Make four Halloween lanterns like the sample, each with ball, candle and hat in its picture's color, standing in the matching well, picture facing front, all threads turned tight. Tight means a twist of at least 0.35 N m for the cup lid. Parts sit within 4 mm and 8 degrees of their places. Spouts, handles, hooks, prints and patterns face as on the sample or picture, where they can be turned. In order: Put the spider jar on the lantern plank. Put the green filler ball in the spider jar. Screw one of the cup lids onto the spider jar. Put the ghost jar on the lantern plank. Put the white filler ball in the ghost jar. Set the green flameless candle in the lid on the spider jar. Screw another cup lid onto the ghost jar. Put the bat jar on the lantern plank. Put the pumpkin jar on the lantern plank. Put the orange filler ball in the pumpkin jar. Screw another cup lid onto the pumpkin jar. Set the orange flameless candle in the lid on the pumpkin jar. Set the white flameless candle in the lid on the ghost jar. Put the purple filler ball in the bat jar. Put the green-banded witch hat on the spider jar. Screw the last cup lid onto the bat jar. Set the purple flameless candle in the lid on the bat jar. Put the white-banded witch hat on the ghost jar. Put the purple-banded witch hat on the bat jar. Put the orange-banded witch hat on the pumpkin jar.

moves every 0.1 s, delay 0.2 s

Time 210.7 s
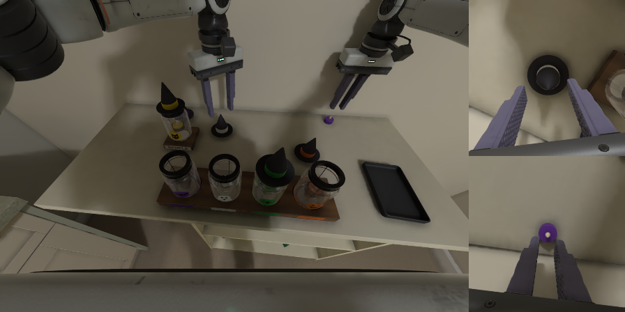C552 R589586372500600503400500508022e596518295 L487582357500600500416500447058e437513301 E500552

R500512499 L500522500
R500505500 L500510500
hold
hold
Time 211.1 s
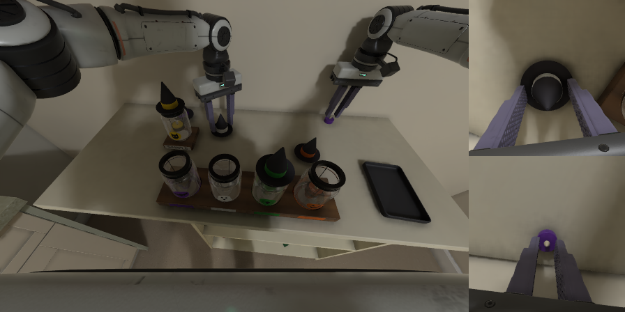C552 R589593371500600503400500508022e597521295 L487595357500600499416500446058e437518302 E500552

R500500500500500500478 L500499500500500500481
hold
hold
hold
hold
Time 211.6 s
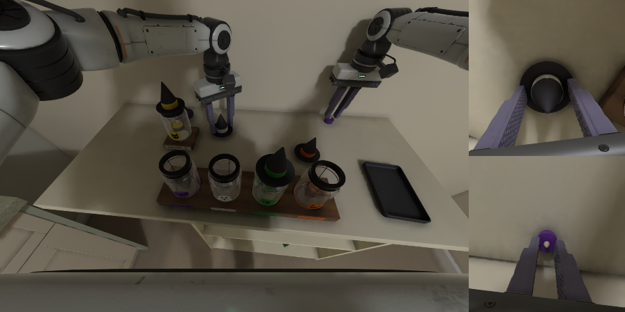C552 R589593372500600503400500508009e597521295 L487595357500600499416500446058e437517302 E500552

hold
R500499500 L500498500
R500493500 L500490499
R500485500e497489499 L500479498
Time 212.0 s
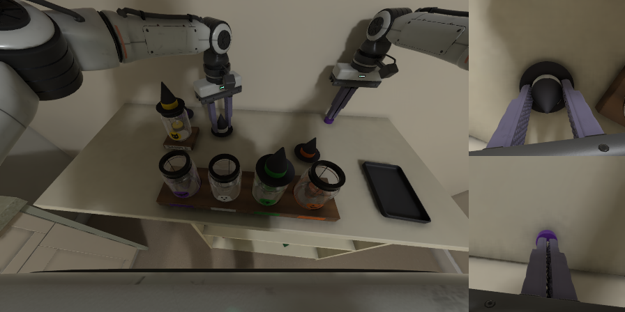C552 R589593372500600503400500508003e597521295 L487595357500600499416500446042e437517302 E500552

R500480499499500500500e494489501 L501466492
R500482499498500500500 L501458484
R500496499498500500500 L502461471
R499510500498500500500 L504468460e480472487
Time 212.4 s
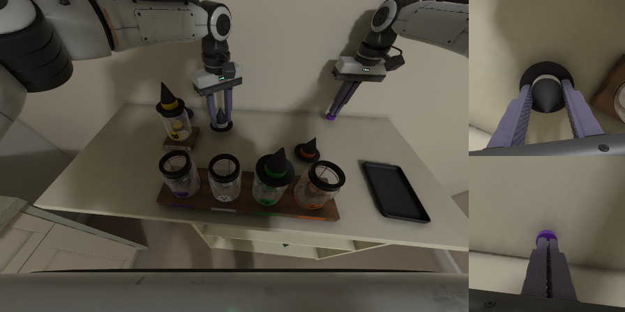C552 R589587371500600503400500508003e596518295 L487586355500600500415500447042e436513301 E500552

R500510500 L504472455e481472485
L505473454e483475485
L505473453e486477485
L504474453e488479484
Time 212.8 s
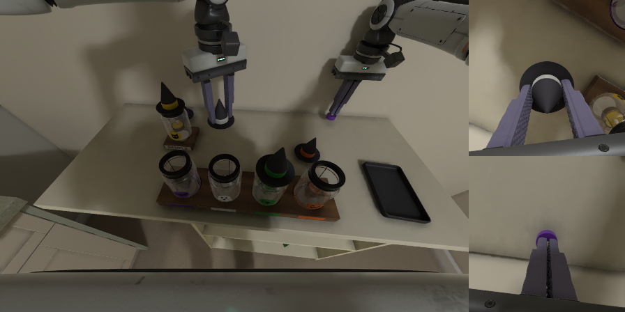C552 R589588371500600500400500508003e593519296 L489569337500600500415500447042e426498293 E500552

R500501500 L504474453e490480484
L505474453
L505474453
L505475456
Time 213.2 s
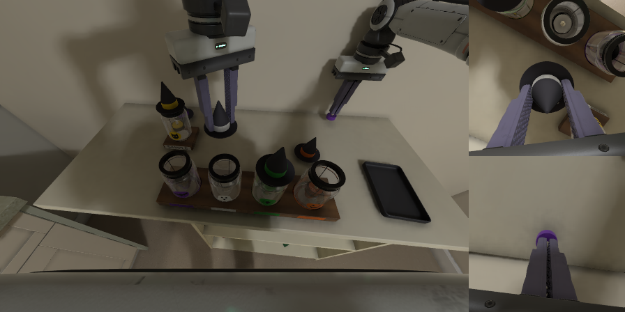C552 R589588371500600500400500508003e594519296 L491558316500600501415500447042e422488286 E500552

L504480466
L502487476e499489490
L501494488
L501498496
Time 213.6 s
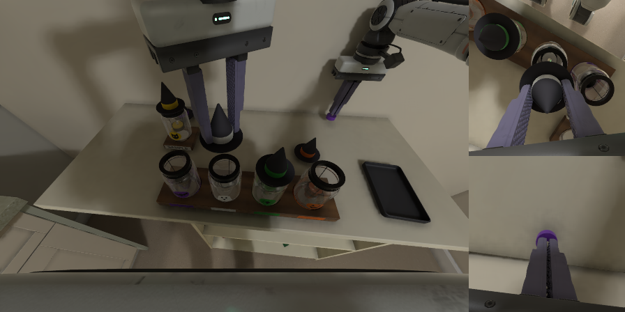C552 R589589371500600500400500508003e594519296 L493548299500600500415500447042e420482281 E500552

hold
hold
L501512500
L502524499
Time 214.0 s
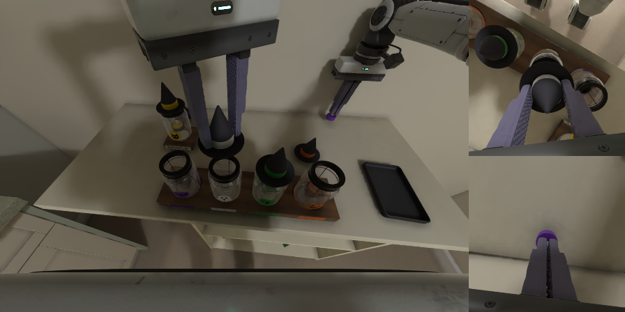C552 R589589371500600500400500508003e594519296 L493547297500600500416500446042e420482280 E500552

L501534500
L500538500
L500531500
L500520500501500499511
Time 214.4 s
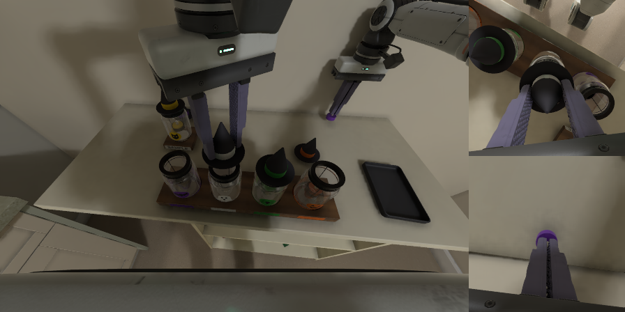C552 R589589371500600500400500508003e594519296 L494559297500600499416499447042e420486284 E500552

L500509500e500500500
Le501498498
hold
R499499499 L500498500
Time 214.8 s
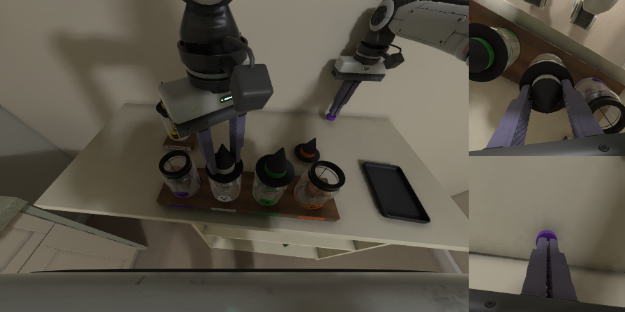C552 R589589371500600500400500508003e594519296 L494566297500600500416500447053e420487285 E500552

R491496495 L500489500
R481494489 L500478500
R469489482 L498464501
R460486476 L494456504
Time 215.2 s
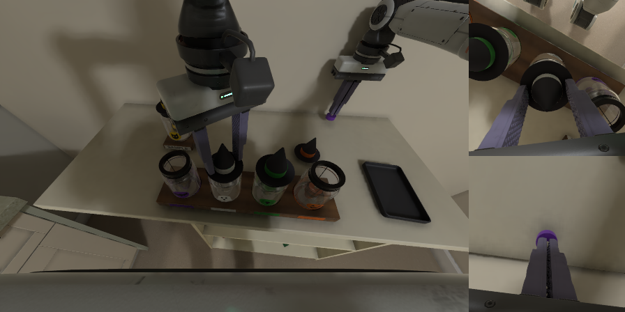C552 R586588370500600500400500508003e596517294 L494563297501600500416500446053e420486284 E500552

R455484474e504481491 L480466512500499500500e487494489
R453485473e498481494 L466483522500497500500e476502491
R452485473e495483496 L457499528499496500500e470510495
R453485474 L455509529500496501500
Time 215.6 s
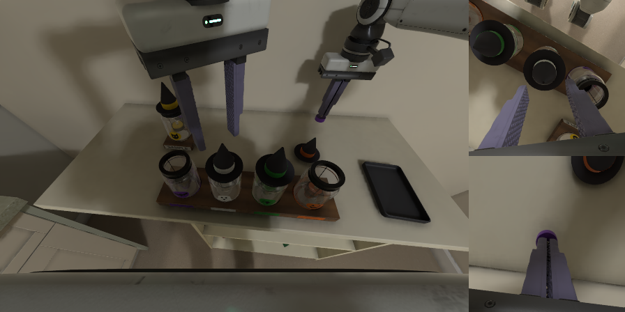C552 R568581359500600501400500508003e599509290 L488547301501600500416501445053e413484279 E500552

R454485474 L455512529500496501500
R454485473 L456513528500496501500
R453484473e484484501 L455513529501496501500
R453485473e480483502 L455512529501496500500
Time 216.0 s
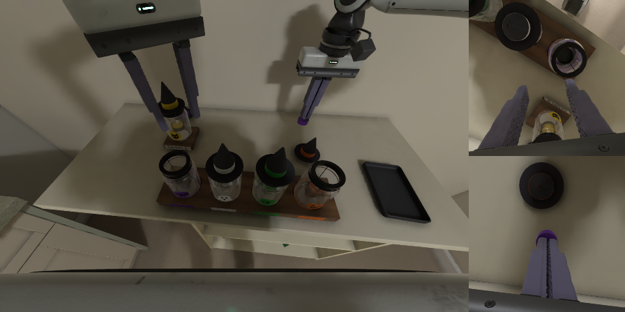C552 R548575347500600501400500508003e595503289 L468550314501600499420500440053e400491278 E500552

R454484474e478484502 L455512529500496500500
R454485474 L455512529500496501500
R454485474 L456513529501496501500
R454485474 L456514529501496501500e490511498
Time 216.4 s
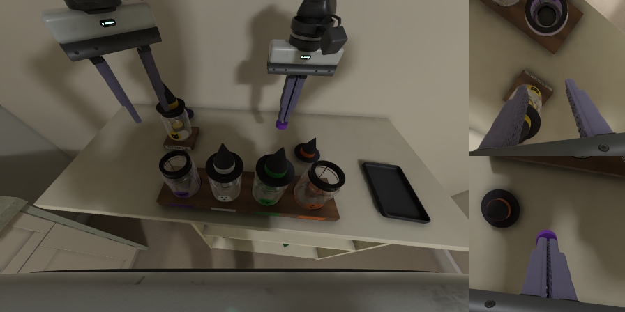C552 R527568335500600501400500508003e586495290 L448556326501600499424500435053e391499276 E500552

R454485473 L457516528500496501500e492510498
R454485473 L458517528501496500500e494511501
R454486474 L457519528501497500500
R453488474e463489497 L457519528501497501500
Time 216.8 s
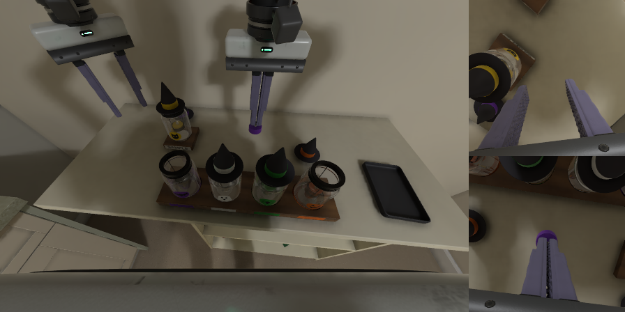C552 R507561323500600501400500508003e572490290 L428563339501600499428500431053e388504276 E500552

R453491473e461490495 L458519527500496501500
R453496473e461495496 L461518526501496501500
R453499473e460498495 L470514521501497501500
R455502475e461500494 L479510514
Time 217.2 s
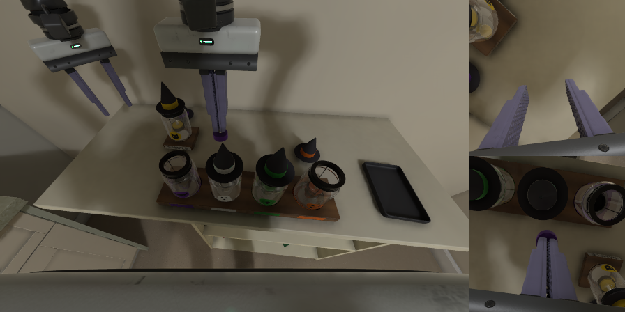C552 R488557312501600500400501508003e559486289 L411570349501600499431500428053e388509278 E500552

R464503479e469501495 L490505507
R476503486e479502496 L498501503
R488502493e490501498
hold
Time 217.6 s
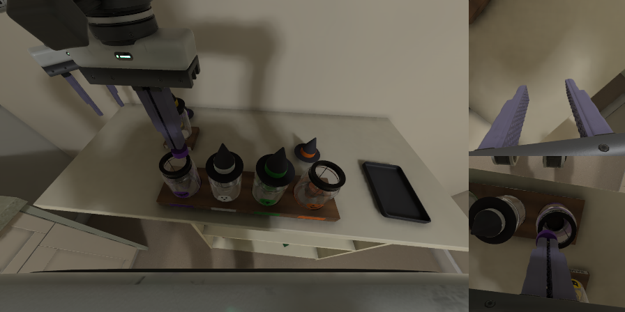C552 R468557300501600500400501508003e541486285 L401575355500600500433500426053e390512281 E500552

hold
hold
hold
R502508501
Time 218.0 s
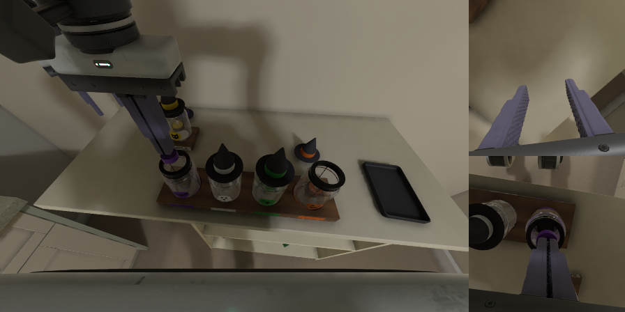C552 R466558299500600500400500508003e540486285 L401575356500600500433500426053e390512281 E500552

R503518502499500499500
R502529502
R500536501500500500500
R500532500e498508505
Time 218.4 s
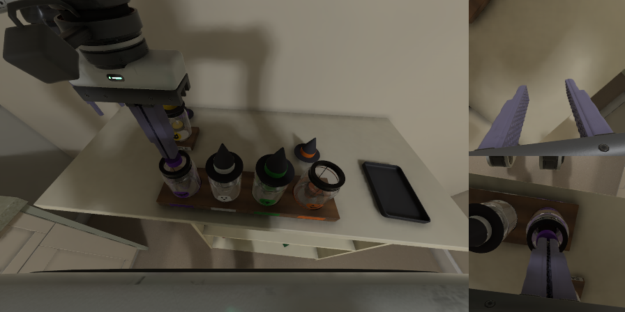C552 R467563300501600499400501508003e540488287 L401575356500600500433500426053e389512281 E500552

R500524499
R500517499
R500512500500500500510
R500506500500500500507
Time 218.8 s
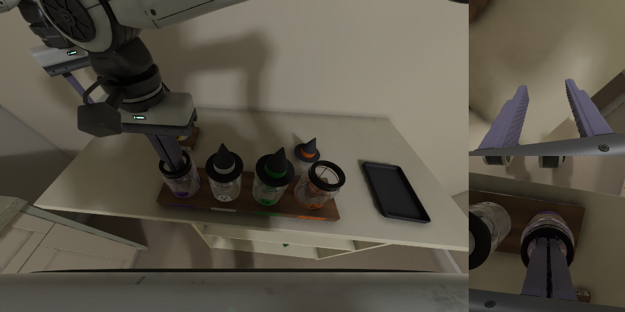C552 R467577300501600500400501508003e539492290 L401575356500600500433500426053e390512281 E500552

hold
hold
hold
hold
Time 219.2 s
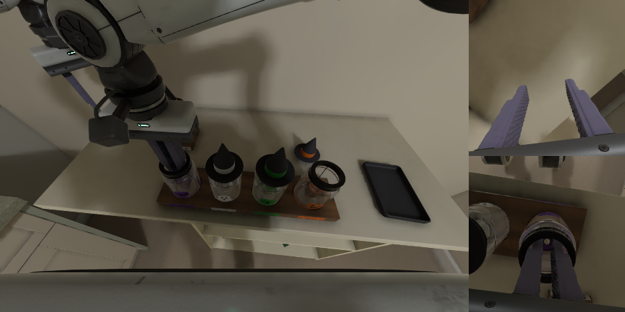C552 R467578300501600500400501508009e539493290 L401575356500600500433500426053e390512281 E500552

R500499501 L500499500500501500506
R500494501 L501493497500507499500
R500487500 L504485494500515499500
R500478499 L507474490500525500500
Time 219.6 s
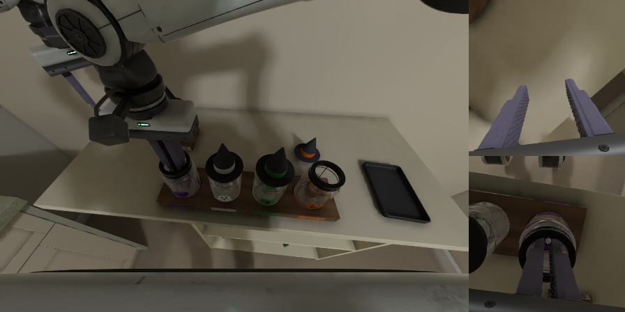C552 R467577300501600499400501508009e539493290 L401574355500600500430500429053e389511281 E500552

R502471501 L509466487500533500500
R509466508e510487494 L510464485500537500500e499485492
R519468515500500500540e517488496 L510466486500536500500
R530482523500500500540e526495502 L507472489500528500500
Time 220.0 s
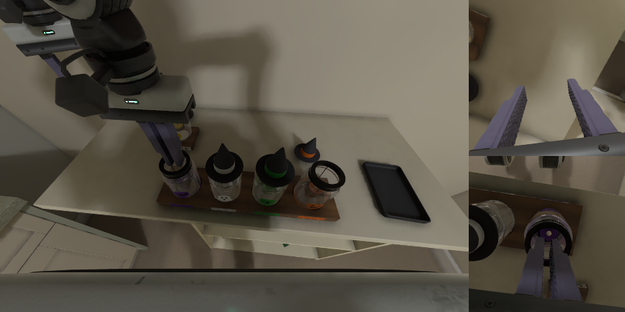C552 R468567300500600500400500508009e541490289 L404562351501600500408501461059e388508279 E500552

R537499529500500500540e531503507 L505481493499519500500
R540508533500500500540e532507509 L503491497499510500500
R540511533500500499540e531508508
R540511532500500499522e528509507
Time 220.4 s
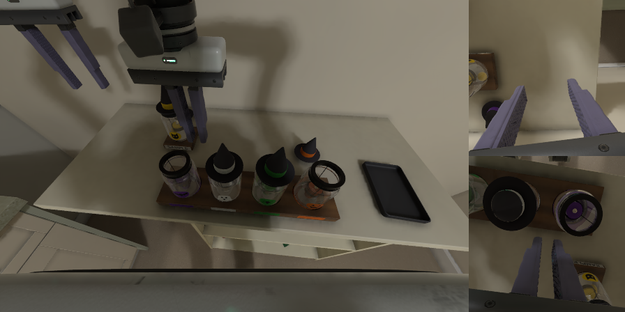C552 R484562313500600500400500508037e555489290 L407551346500600500400500500059e389503276 E500552

R540512531e528510506
R540513531e526511505
R539513531e524512504
R538511531e521512503
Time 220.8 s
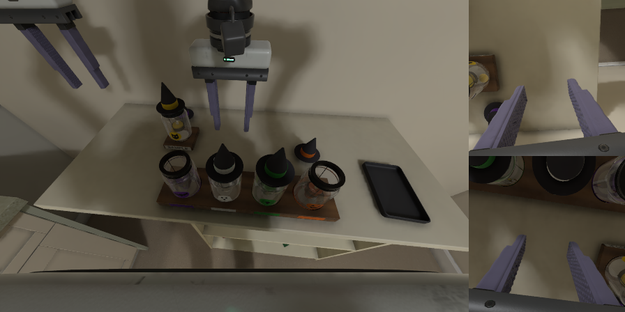C552 R502568328500600499400500508059e568494293 L407551346501600500400501500059e389503276 E500552

R536511529e518511502
R529509523e513509502
R520506516e509506501
R510502508
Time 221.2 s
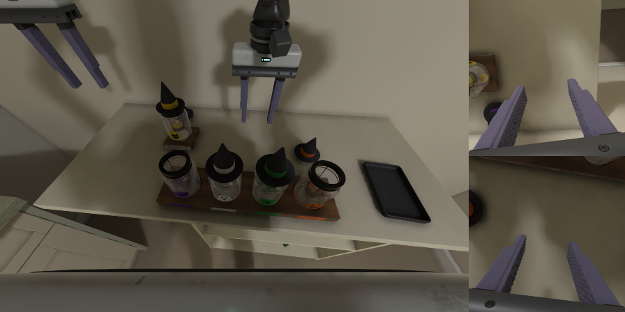C552 R517572340500600499400500508059e576499295 L407551346501600500400501499059e389503276 E500552

hold
hold
hold
B500500495
B500500482
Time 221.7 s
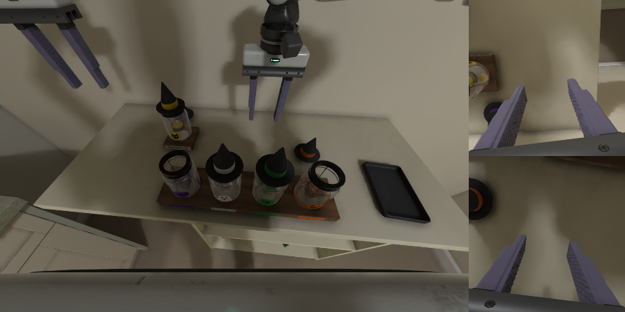C552 R519573342501600500400501508059e577499295 L407551346501600500400501499059e389503276 E500552

R501500500 L501500500 B500500465
B500500450
R502501500 L502499501 B500500441
B500500439
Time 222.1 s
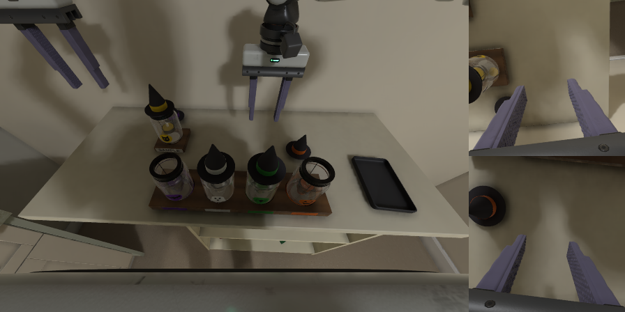C552 R520573342501600500400501508059e577499295 L407551346501600500400501499059e389503276 E500552

R500500500500501500500 L501500500500501500500 B500500443
B500500453
R499499500500500500500 B500500468
L498500499 B500500486
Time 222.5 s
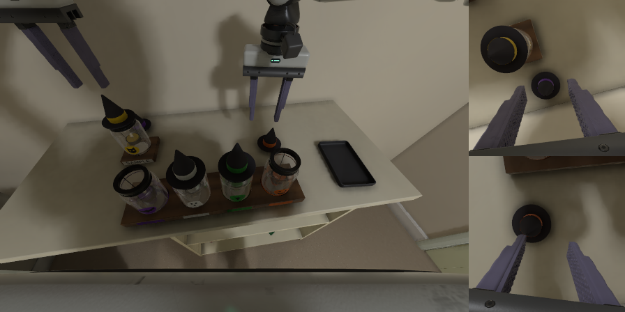C552 R520573342500600500400500509059e577499295 L408551347500600499400500500059e389503277 E500552

R498500500 L497500499
hold
hold
L501500500
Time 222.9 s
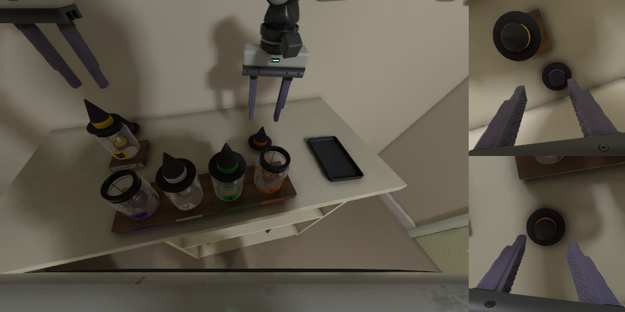C552 R519573342500600500400500508059e577499295 L407551346501600500400501500059e389503277 E500552

hold
L500500500500499500500
hold
L500500500
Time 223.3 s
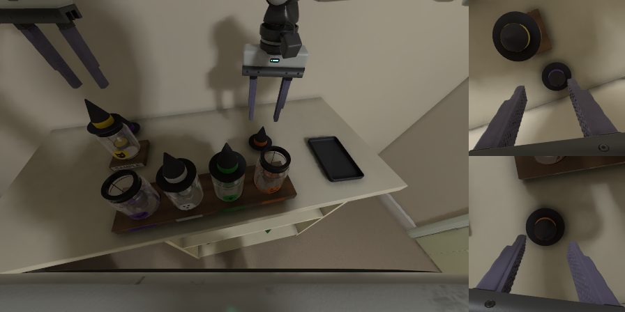C552 R519573342501600500400501509059e577499295 L407551346501600500400501500059e389503276 E500552

hold
L500501501
R502503500 L498510504
R505505500 L495522509
R504504500 L492536515500500501500
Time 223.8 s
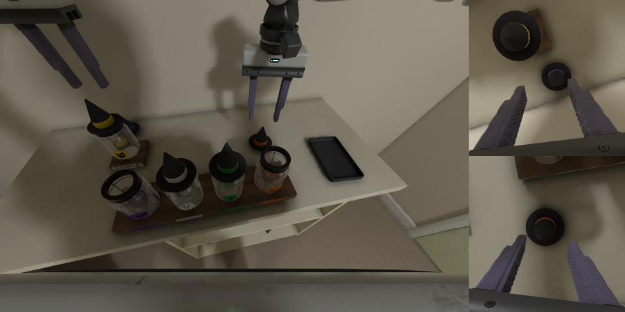C552 R519573342501600500400501508059e577499295 L407552347501600500400501499059e389503276 E500552

R502502500 L490545520
L492541518
L494530513e503510506
L497515507501500500500
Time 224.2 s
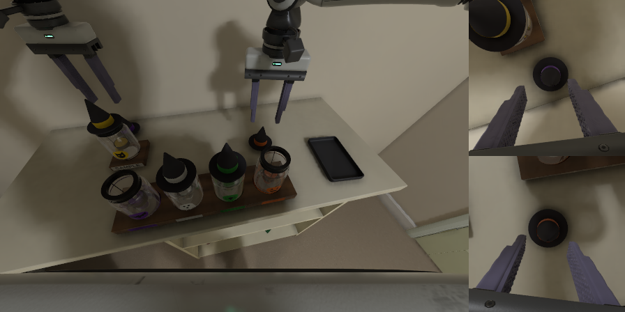C552 R521574342501600500400501509059e579500295 L403570354500600499400500499059e390512281 E500552

L499504502
hold
hold
R498512499500500501500 L499512499
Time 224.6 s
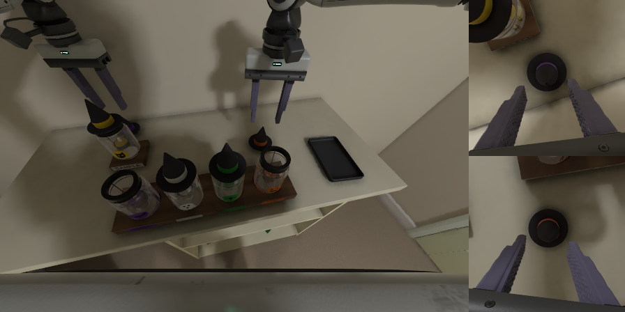C552 R521574342501600500400501509059e578500295 L403574356500600500400500499059e390513282 E500552

R498525499 L499525499
R499537500 L500538499
R499543500e500515506 L501543500
R499535499 L500535500
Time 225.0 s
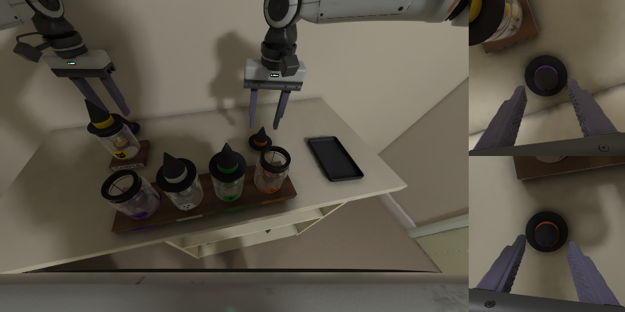C552 R520584342500600500400500509059e579505297 L402584356500600500400500499059e388517282 E500552

R500521500 L500521500
R501510500 L500509499
hold
R500500500 L500500500
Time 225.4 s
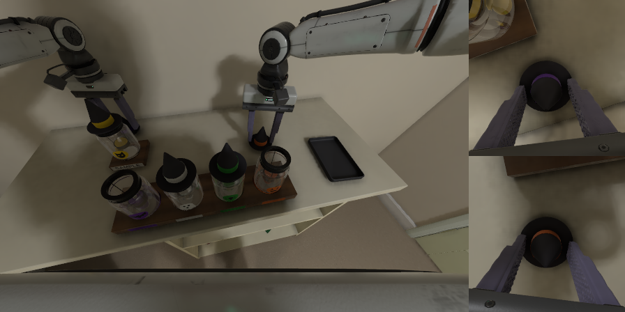C552 R520595342500600500400500509059e579508299 L402595356500600500400500499059e387522282 E500552

R500500500500500500481 L500500501500500500481
hold
hold
hold
R500498500 L500498500
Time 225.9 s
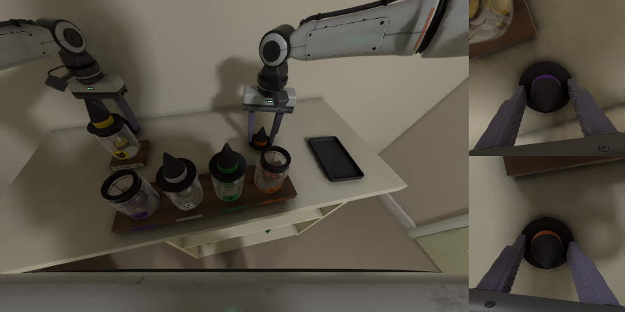C552 R520595342500600500400500509055e579509299 L402595356500600500400500499052e387522282 E500552

R500490500 L501489500e501492498
R500480499 L501477499
R500467496 L503463498
R500457491e504478489 L505453496
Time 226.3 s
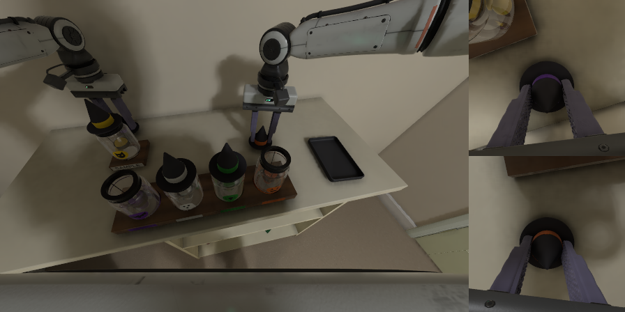C552 R520592342500600500400500509042e579507298 L403592356500600500400500499042e388519282 E500552

R500456482 L510448492
R500458473 L515449489
R501460468500500500500 L518450487e505478494
R501462466 L519451485500500500500e505476493
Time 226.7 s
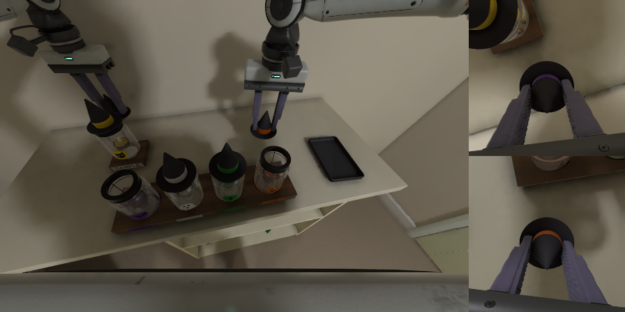C552 R520574336500600500400500509042e583497292 L406571353500600500400500499042e389511280 E500552

R500466463 L522454481e505477492
R500469461 L524459477
R501471460e510483480 L528469470
R501474462e508483480 L532480464
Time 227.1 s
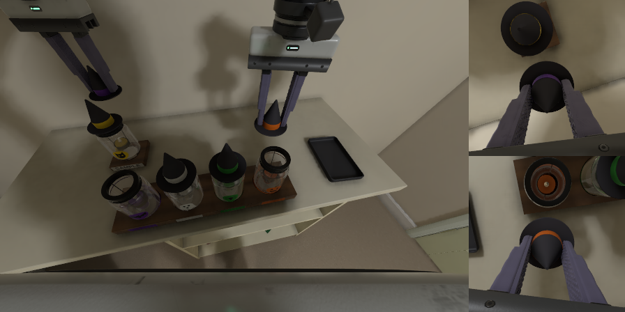C552 R521558320499600501400499508042e588488284 L415550346500600501400500499042e390501276 E500552

R500480469 L532492459
R500486479 L531499456
R500493490 L528503453
L525505451e488498483
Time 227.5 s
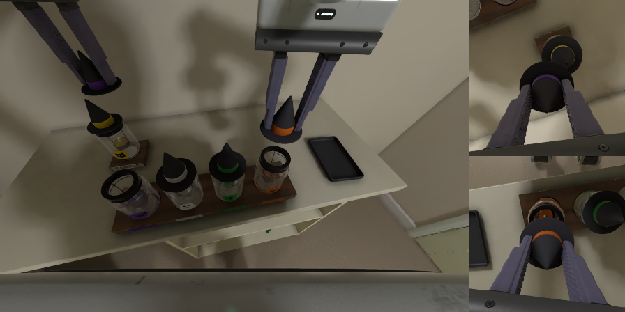C552 R521548305500600501400499508042e591483277 L429542329499600501400499499042e387498270 E500552

L521506449e488498482
L517506448e488500482
L514506448e488501482
R500500500 L511505450e489502483
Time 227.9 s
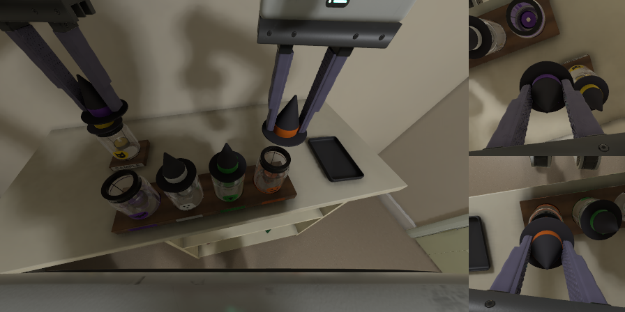C552 R521547304499600500400499508042e592483276 L439544307499600501400499499042e381497262 E500552

L507504460e491502486
L504503472
L502502486
L501501496
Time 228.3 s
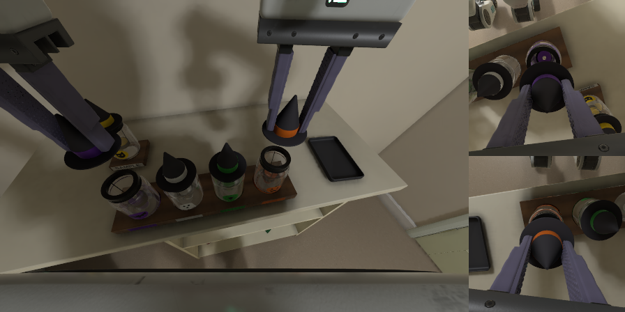C552 R521547304500600500400500508042e592483276 L443546289499600501400499499042e378497257 E500552

hold
hold
R501512499 L501511500499500499500
R501524499 L501524500
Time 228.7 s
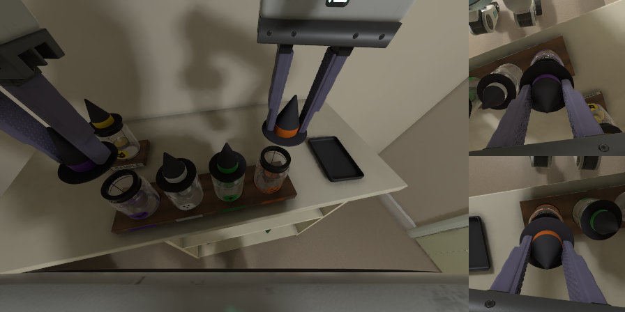C552 R521547304500600500400500508042e592483276 L444547286500600500400500499042e378498255 E500552

R501535500 L500535501
R500539500e500509509 L500539501
R500531499 L500531500
R500519499500500500511 L500519500500500500511
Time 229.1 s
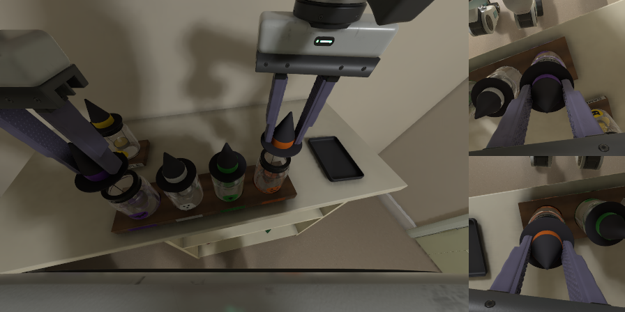C552 R522559303500600500400500508042e593487280 L444558286500600499400500499042e375503257 E500552

R500509500 L500509500
hold
hold
hold
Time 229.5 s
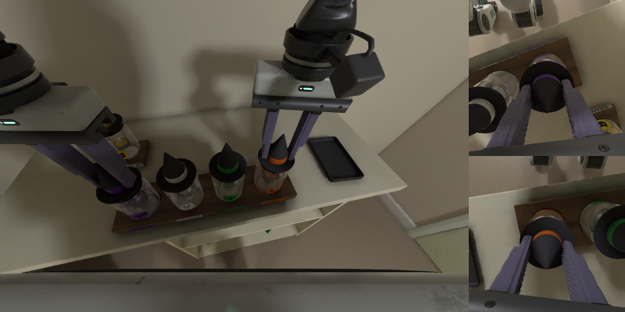C552 R522566303500600500400500509053e593488281 L444566286500600499400500499042e375505258 E500552

hold
R500498500 L500498500
R500489500 L500489500
R500478500 L500477500e503490496
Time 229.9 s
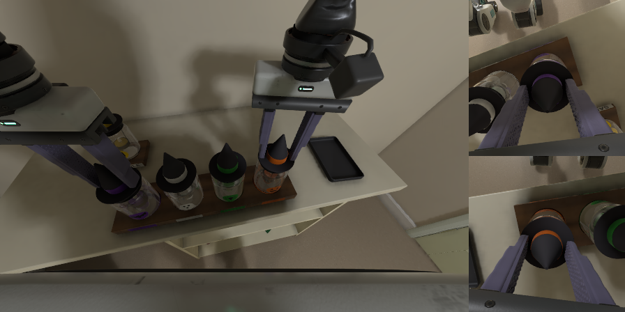C552 R522566303500600500400500509053e593488281 L444566286500600499400500499053e375505258 E500552

R501464500 L499463500e505485494
R505455500500500499540 L495455500500500500540e504486493
R520460500500500499540 L480461499500500500540
R537472500500500500540 L463473499500500500540
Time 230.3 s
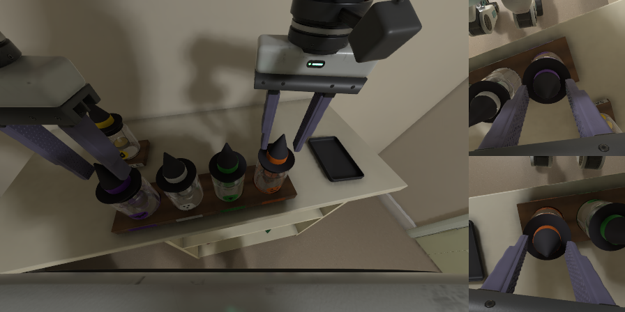C552 R522553303500600500400500509053e593484277 L444553286501600500400501499053e376500255 E500552

R547486500500500500540e536509479 L453486500500500500540
R549497500500500500540e535513479 L451496500500500501540
R541501500499500499540e528514483 L459501500500500501540e487519480
R529501500499500499536 L471501501500500501535e493508482
